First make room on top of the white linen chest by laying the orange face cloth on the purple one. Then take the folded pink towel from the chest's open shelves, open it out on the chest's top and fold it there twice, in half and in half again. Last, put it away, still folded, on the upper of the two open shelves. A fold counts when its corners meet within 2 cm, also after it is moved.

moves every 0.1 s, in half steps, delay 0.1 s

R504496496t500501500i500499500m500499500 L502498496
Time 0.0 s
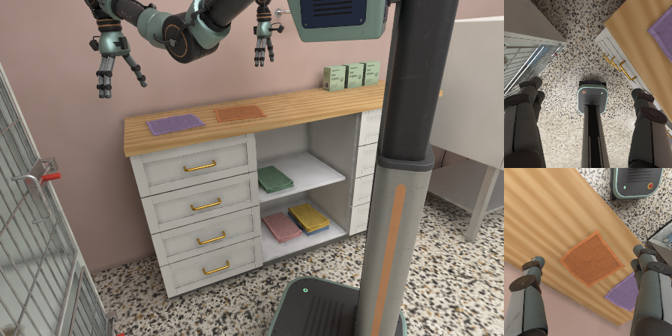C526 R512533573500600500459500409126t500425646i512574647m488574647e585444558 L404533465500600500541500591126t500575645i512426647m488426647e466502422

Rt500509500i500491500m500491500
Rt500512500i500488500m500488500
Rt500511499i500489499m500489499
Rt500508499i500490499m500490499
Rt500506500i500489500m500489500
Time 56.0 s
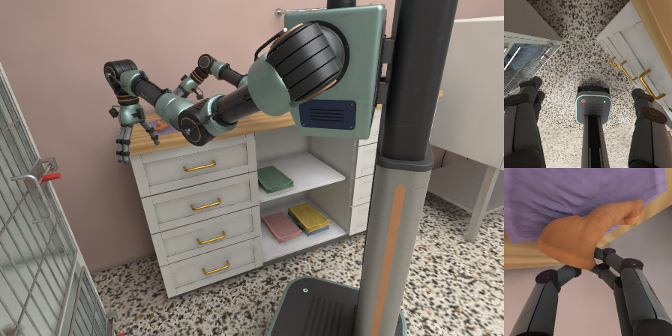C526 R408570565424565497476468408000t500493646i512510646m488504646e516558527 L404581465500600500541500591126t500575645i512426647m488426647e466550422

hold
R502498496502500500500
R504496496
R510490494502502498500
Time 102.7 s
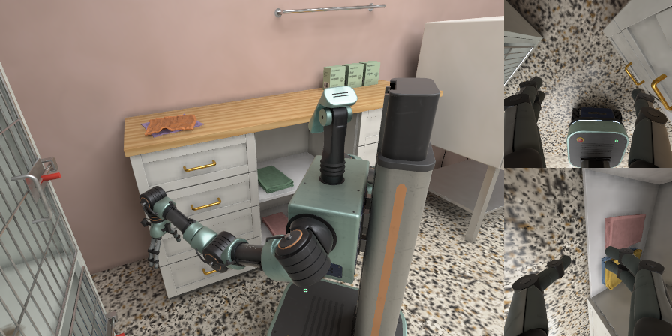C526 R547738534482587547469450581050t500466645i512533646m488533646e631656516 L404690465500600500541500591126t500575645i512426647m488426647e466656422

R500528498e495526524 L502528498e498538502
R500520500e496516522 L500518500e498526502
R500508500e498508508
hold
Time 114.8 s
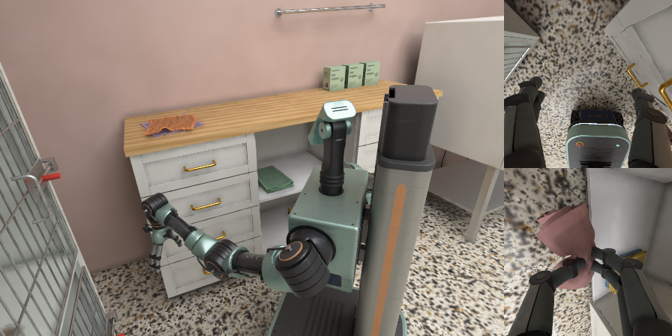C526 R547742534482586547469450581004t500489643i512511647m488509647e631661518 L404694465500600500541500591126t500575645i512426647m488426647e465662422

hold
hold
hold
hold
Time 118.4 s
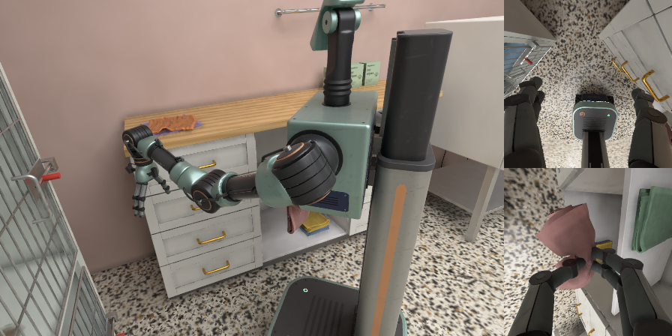C526 R547676534482587547469450581004t500489643i512511647m488509647e629594523 L404628465500600500541500591126t500575645i512426647m488426647e465597422

R500458498e500462498 L500458498e500460500
R500458498e500460500 L502458498e500460500
R500458498e500462498 L502460498e500460500
R500458498e500460500 L502458498e500460500
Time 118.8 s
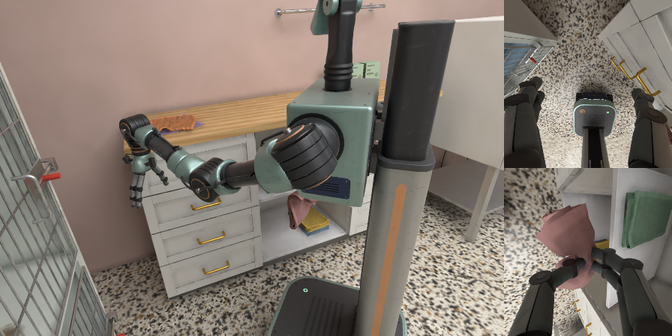C526 R547668534482587546469450581004t500489643i512511647m488509647e629586523 L404619465500600500541500591126t500575645i512426647m488426647e465589422

R502458498e500460502 L500458498e500460500
R502460498e500460498 L500458498e500460500
R500466500e504470486 L500466498e500464498
R500470500e507480470 L502472496e502466498
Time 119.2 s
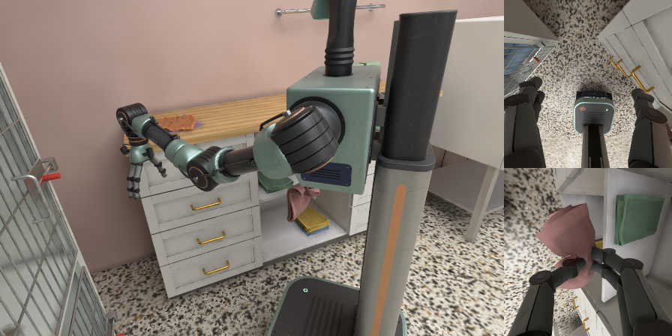C526 R547660534482587546469450581004t500489643i512511647m488509647e630578522 L404611465500600500541500591126t500575645i512426647m488426647e465580422

R500478498e507486476 L502480496e502476498
R500486498e502490492 L500488498e500486500
R500494498e500496504
Re500498504
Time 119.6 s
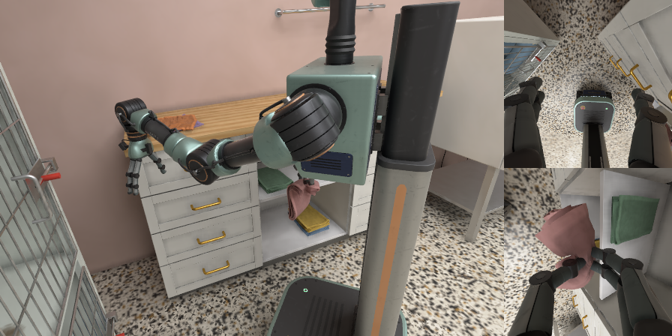C526 R547657535482587547469450581004t500489643i512511647m488509647e630576519 L404609465500600500541500591126t500575645i512426647m488426647e465577422

hold
hold
hold
hold
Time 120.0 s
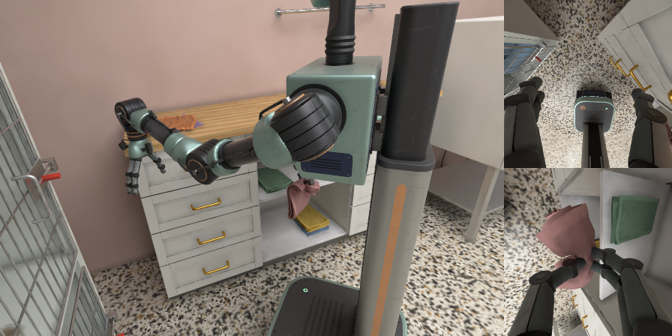C526 R547657534482587547469450581004t500489643i512511647m488509647e630576519 L404609465500600500541500591126t500575645i512426647m488426647e465577422

R500494498 L502494498
R500488498e500490502 L502488498e500490500
R502480498e500482500 L500480498e500482500
R502472498e500474498 L500472496e500474500
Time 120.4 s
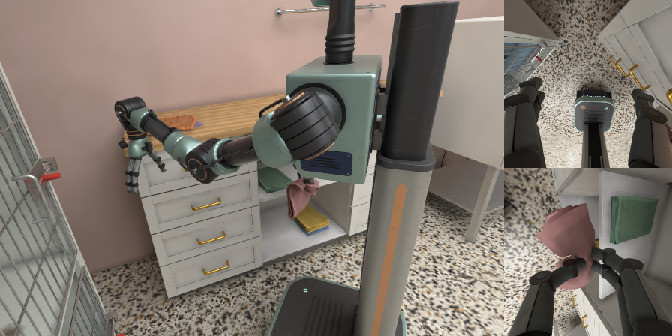C526 R547655534482587547469450581004t500489643i512511647m488509647e630574519 L404607465500600500541500591126t500575645i512426647m488426647e465575422

R502466498e500470498 L502466496e500468500
R500460498e500462500 L502460498e500460500
R500454498e498454508 L502454498e498456500
R500446498e493444524 L500448498e498454500
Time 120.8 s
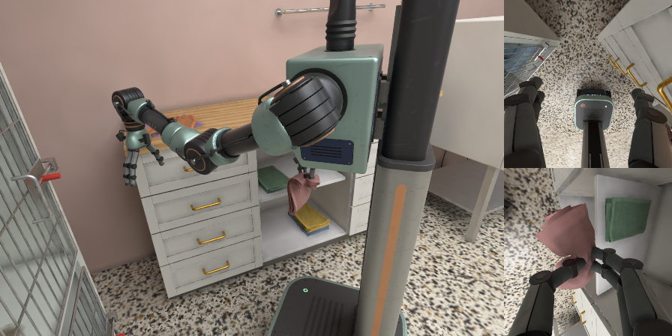C526 R547647534482587546469450581004t500489643i512511647m488509647e630566520 L404599465500600500541500591126t500575645i512426647m488426647e465567422

R502450498e494448520 L500450498e498454500
R500456500e498456506 L500454498e498458500
R500458500e500462498 L502460496e500460500
R500454498e498456504 L502456496e500458500
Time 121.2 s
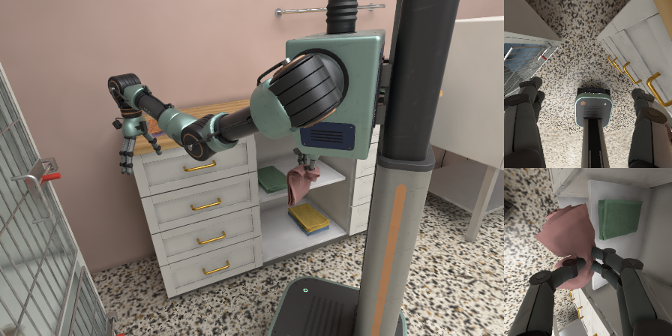C526 R547637535482587546469450581004t500489643i512511647m488509647e629555523 L404589465500600500541500591126t500575645i512426647m488426647e465558422

R502456498e500458500 L502458496e500458500
R502458498e500460498 L500458498e500458500
R500460498e502464496 L500460498e500460500
R500456498e498458504 L500456498e498458500
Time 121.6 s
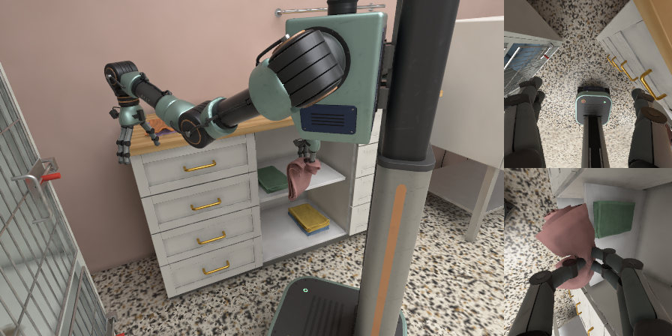C526 R547628534482587546469450581004t500489643i512511647m488509647e629546523 L404580465500600500541500591126t500575645i512426647m488426647e465549422

R500456498e500458502 L502458496e500460500
R502456498e500460496 L502458498e500458500
R502456498e500458498 L502456498e500456500
R500456498e500458498 L502454498e500456500
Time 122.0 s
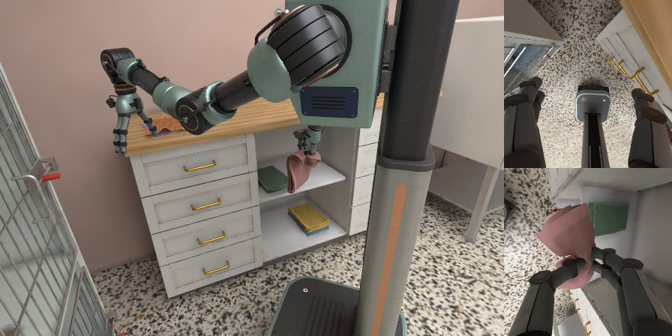C526 R547619535482587547469450581004t500489643i512511647m488509647e629537523 L404571465500600500541500591126t500575645i512426647m488426647e465540422

R500458498e500462496 L502458496e500458500
R500456498e500458502 L500458496e498458500
R502454498e500456504 L500456496e498456500
R502458498e502462496 L502458498e500458500
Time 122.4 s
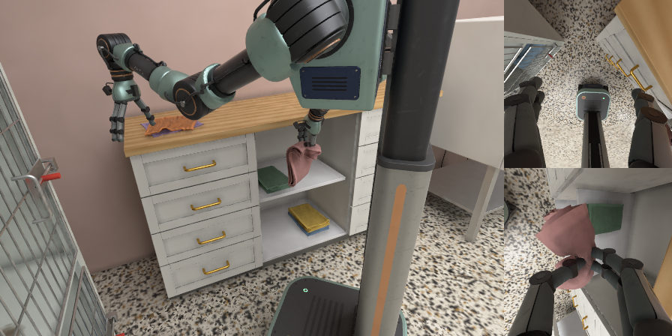C526 R547610535482587546469450581004t500489643i512511647m488509647e629528523 L404562465500600500541500591126t500575645i512426647m488426647e465531422

R500456498e500458500 L502456498e500456500
R500456498e500460498 L502456498e500458500
R502456498e500458500 L500456496e498458500
R502454498e498456504 L500454496e498456500
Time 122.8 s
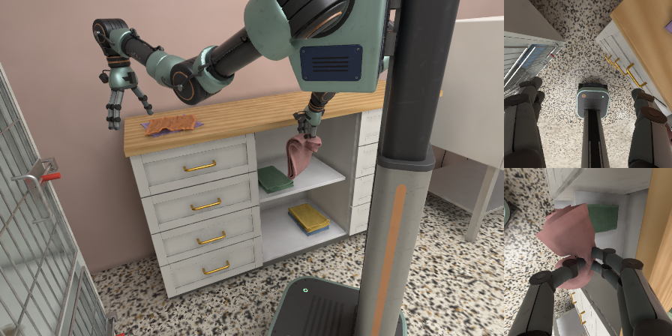C526 R547600535482587547469450581004t500489643i512511647m488509647e629519523 L404552465500600500541500591126t500575645i512426647m488426647e465522422

R500456496e500460498 L500458496e498458500
R500458496e500462498 L502460498e500460500
R500456498e500460502 L502458498e500458500
R502456498e500460500 L502456498e500458500
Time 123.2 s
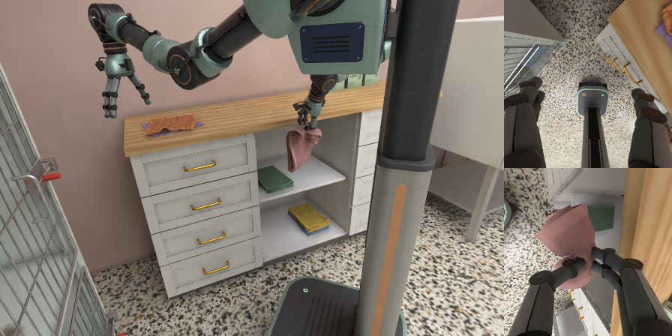C526 R547591534482587546469450581004t500489643i512511647m488509647e629510523 L404543465500600500541500591126t500575645i512426647m488426647e465514422

R502458498e500460500 L502456496e500458500
R502460498e500462496 L502458496e500458500
R500458498e500460498 L500458496e498458500
R500456498e500460500 L500460496e498458500
